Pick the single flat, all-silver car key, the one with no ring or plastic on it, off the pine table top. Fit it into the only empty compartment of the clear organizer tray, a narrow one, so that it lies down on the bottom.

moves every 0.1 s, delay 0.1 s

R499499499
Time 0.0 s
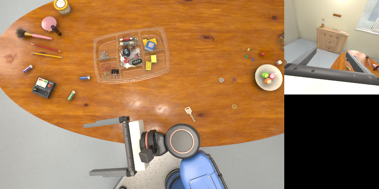C582 R461641230406531488486496599128

R503501500499501499500
R509505502497502498500
R521512506495504495500
R534520509492506491500
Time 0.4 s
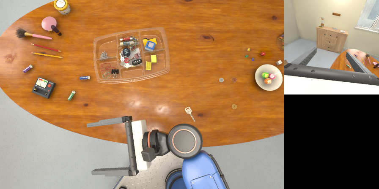C582 R464643231406532489488499599128

R543526511491508488500
R545528512490510486494
R545528513491512485500
R545528513493512485493
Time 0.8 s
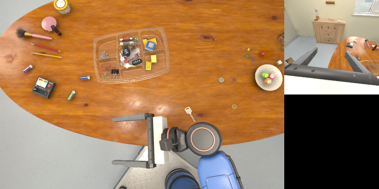C582 R481653236411545495501513599122

R544527512494513485500
R543527512495514484494
R543526512496514484500
R543526513497514485494
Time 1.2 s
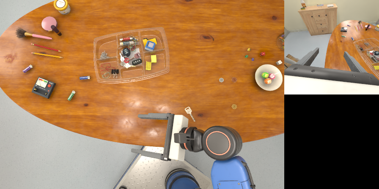C582 R499664241422562506522518596109

R543525513497515485500
R543524513498516486493
R544524513499517486500
R544525513500517487494
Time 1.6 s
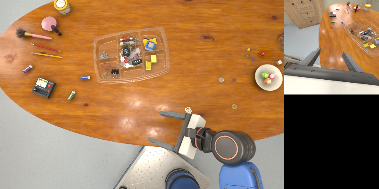C582 R517675246437576518544516588096

R545525513500518488500
R546525513500518489500
R547525513501519490500
R548525514501519491500
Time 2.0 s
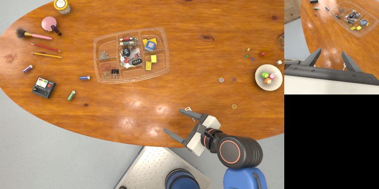C582 R536686252455584531566508575090

R549526514501519492500
R548526514501519494500
R540521511501516496500
R528514507501511498500
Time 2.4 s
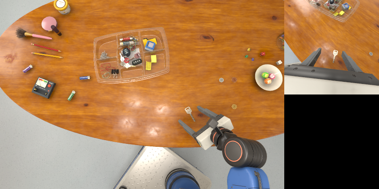C582 R555696257471586541583502555090

R515507504500506498500
hold
R500500500500501499500
hold
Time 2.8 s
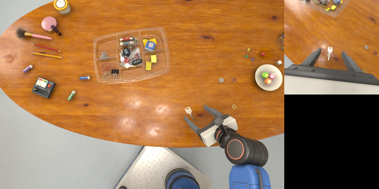C582 R561699259476587543587500549090

R499499500500500500483
R499501500
R498505500500500500465
R497511499
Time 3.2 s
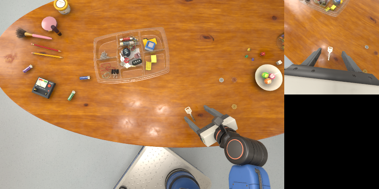C582 R561700259476587543587500549073

R495517498500501500480
R495517498
R496513498500501500500
R498507499
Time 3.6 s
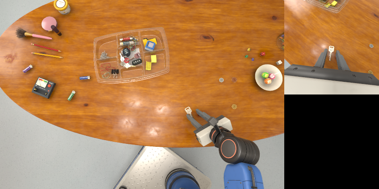C582 R559707258476587543588501548038

hold
hold
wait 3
R499498499
R498497499
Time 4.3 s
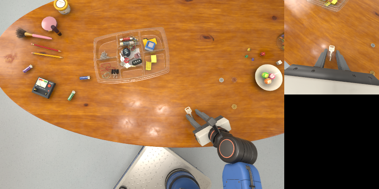C582 R559708258476587544588501547038

hold
hold
R499500500501500500494
R499504500
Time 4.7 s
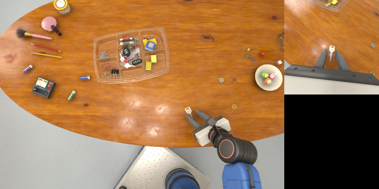C582 R559708258476587544588501547038

R499508500500500500488
R499508500
R499507500
hold
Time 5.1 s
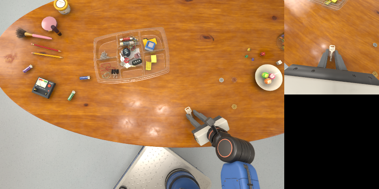C582 R559711258476587544588501547026

hold
hold
R500499499500500499474
hold
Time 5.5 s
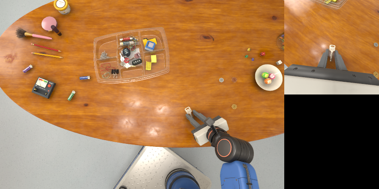C582 R559712258476587544588500547012

hold
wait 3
R499493500
R498485501500499500500
R494475503501494498500
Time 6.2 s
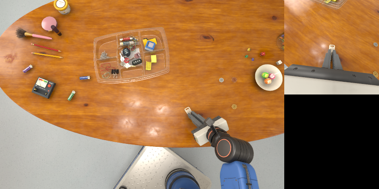C582 R559712258476587544588500547008

R489468506502488497500
R480467511502483496500
R473469516502481496500
R467475520502481497500
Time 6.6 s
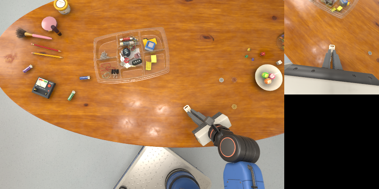C582 R555700261474587542580496559008

R464480521502481498500
R462485522501480499500
R461488522500480499500
R461491522499480500500
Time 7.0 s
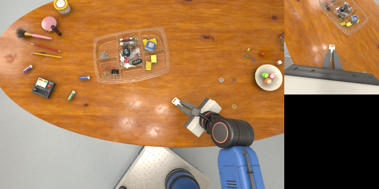C582 R541692269467588535561491579008

R462493522499480500500
R463495522499480501500
R463496522499481501500
R463498521498481502500
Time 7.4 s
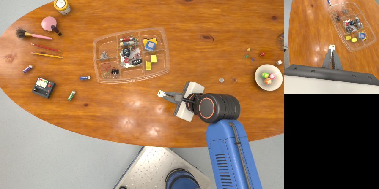C582 R526690278460588523536492593008

R462499521498480502500
R463501521499480503500
R463501521500481503500
R466503520501483503500
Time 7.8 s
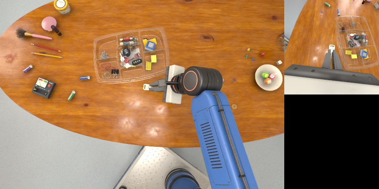C582 R510690287454588509509495599008

R469504518501484502500
R478504512501488502500
R486503507501493502500
R494500502501497501500
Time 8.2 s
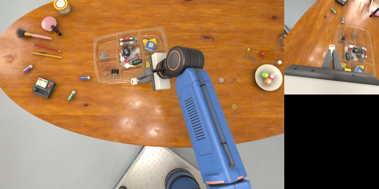C582 R498693295451587498487495599008

R498499501501499500500
hold
hold
hold
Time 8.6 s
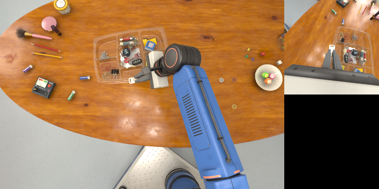C582 R496693296450586498485493599008

hold
R501498498
R502498498
hold
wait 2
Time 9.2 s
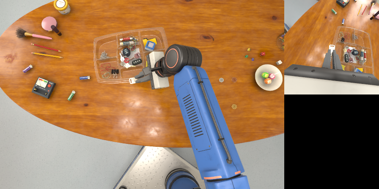C582 R497693295450586498485493599008

R497499504499500500500
R494500510498500500500
R491503516497500500500
R489504518497500500500
R489507518497500500500
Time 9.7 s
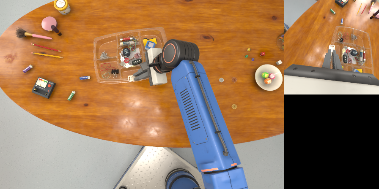C582 R495694299450586496485496599008

R491508516498500500500
R494510512499500500500
R496513507499500500500
R498514503
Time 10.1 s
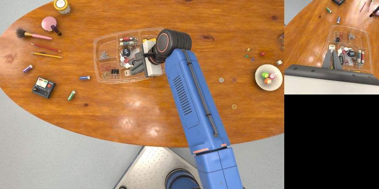C582 R491698306450586492485500599008

R499517500
R500517499
R500517499
R501514499
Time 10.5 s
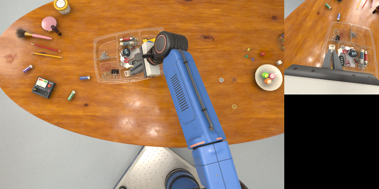C582 R491705307450586492485500599008

R501511498
R500507499
R500505499
R500502499
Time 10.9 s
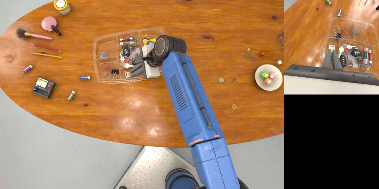C582 R491711307450586492485500599008

hold
hold
hold
hold
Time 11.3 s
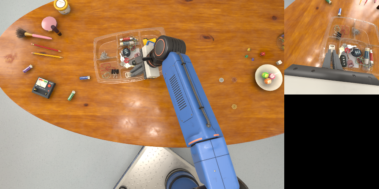C582 R491712307450586492485500599008

hold
R499497499
hold
hold
